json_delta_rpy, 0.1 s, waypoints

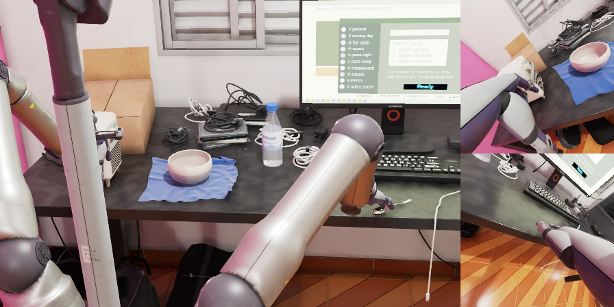R 656 -308 759, -5 0 -100, 99 -15 -5, 34, tips 61 114 82, 33 159 106, 6 170 111, -22 160 106. L 565 379 879, 11 5 -99, -89 -44 -12, 71, tips 16 12 135, 28 -114 138, 6 -36 99, -11 -31 89. Camera -775 -554 1675, 83 35 -43, 36 -93 -5

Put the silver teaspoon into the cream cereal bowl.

{"right": {"position": {"x": -0.2, "y": 0.5, "z": -4.5}, "rotation": {"roll": -0.2, "pitch": 0.0, "yaw": 0.1}, "grip": 0.31, "thumb": {"thumb_x": 0.0, "thumb_y": -0.1, "thumb_z": 0.1}, "index": {"index_x": 0.1, "index_y": 0.2, "index_z": -0.1}, "middle": {"middle_x": 0.0, "middle_y": 0.1, "middle_z": -0.2}, "ring": {"ring_x": -0.5, "ring_y": 0.4, "ring_z": -0.3}}, "left": {"position": {"x": 0.3, "y": -0.2, "z": -0.1}, "grip": 0.49, "thumb": {"thumb_x": 0.0, "thumb_y": -15.6, "thumb_z": 1.7}, "index": {"index_x": -1.0, "index_y": 9.7, "index_z": 0.6}, "middle": {"middle_x": 0.0, "middle_y": 0.0, "middle_z": 0.4}, "ring": {"ring_x": 0.0, "ring_y": 0.0, "ring_z": 0.5}}}
